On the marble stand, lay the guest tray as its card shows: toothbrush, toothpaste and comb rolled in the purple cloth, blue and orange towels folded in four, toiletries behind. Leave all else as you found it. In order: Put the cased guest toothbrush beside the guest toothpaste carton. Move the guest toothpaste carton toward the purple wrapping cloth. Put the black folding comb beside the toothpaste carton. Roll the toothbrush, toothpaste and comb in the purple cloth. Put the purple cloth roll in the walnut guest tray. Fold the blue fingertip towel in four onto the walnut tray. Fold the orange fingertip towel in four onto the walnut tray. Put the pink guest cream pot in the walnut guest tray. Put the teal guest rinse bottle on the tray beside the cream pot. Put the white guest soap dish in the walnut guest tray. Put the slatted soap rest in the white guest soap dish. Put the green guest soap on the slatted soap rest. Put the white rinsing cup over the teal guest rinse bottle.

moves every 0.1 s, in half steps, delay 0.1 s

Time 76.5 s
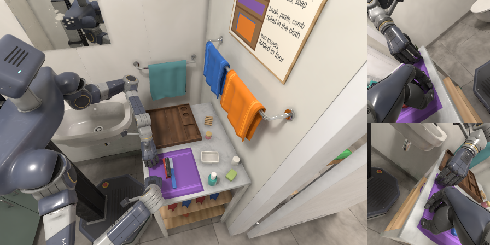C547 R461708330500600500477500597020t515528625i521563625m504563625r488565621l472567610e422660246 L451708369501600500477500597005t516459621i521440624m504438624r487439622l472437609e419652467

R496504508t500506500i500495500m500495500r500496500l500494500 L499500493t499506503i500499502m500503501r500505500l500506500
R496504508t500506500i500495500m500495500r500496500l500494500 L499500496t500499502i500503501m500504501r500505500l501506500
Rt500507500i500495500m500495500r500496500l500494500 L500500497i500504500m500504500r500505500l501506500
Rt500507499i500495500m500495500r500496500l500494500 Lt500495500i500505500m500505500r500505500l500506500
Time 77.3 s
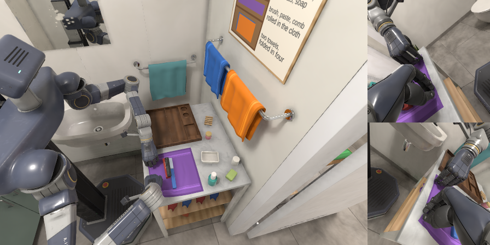C547 R461708332500600499477501597000t515540625i521553626m504551626r488555621l472552609e423660247 L452708368501600500477500597000t515458625i521446626m504448625r487451622l472451610e420652466

Rt500507499r500495500 Lt500495500i500507499m500505500
R497500500t500506499i499496499m500498499r500493500 Lt500495498i500504498m500501499
Rt501512496i499493498m500496498r500495500 Lt501488496i499508497m500503498
Rt502519493i498490496m501494496 Lt502481493i498511496m500505497
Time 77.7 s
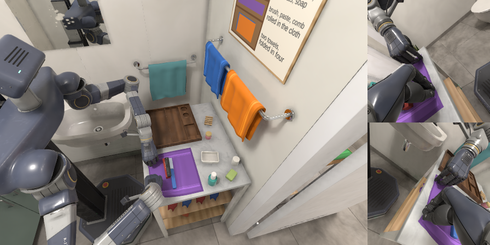C547 R461708331500600500477500597000t514540626i522551626m504549626r487548622l472549610e423660247 L452708368501600500477501597000t514458625i521450625m504450625r487453622l472451610e420652466

Rt502522491i498488495m501493496 Lt503479492i498510496
Lt503480492
hold
hold
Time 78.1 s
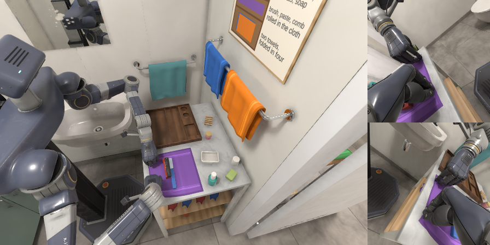C547 R461708331500600500477500597000t514542625i520548625m504549626r488547622l472549610e423660247 L452708368501600500477500597000t513456624i520449626m504451625r487453622l472451610e420652466

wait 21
R498496501 L499496498
R497492503 L499492498
R497488503 L499488498
R497486503 L499484498
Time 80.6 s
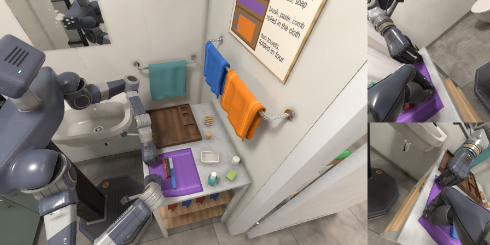C547 R460706332500600500477500597000t514542625i520548625m504549626r488547622l472549610e423660247 L452706368501600500477500597000t513456624i520449626m504451625r487453622l472451610e420652466

R498484501 L499484498
R498484501 L499484498501500502500t502500500i501502500m500499500r500496500l500496500
R497486503 L499488498t501501500i501501500
R497490503 L500492500
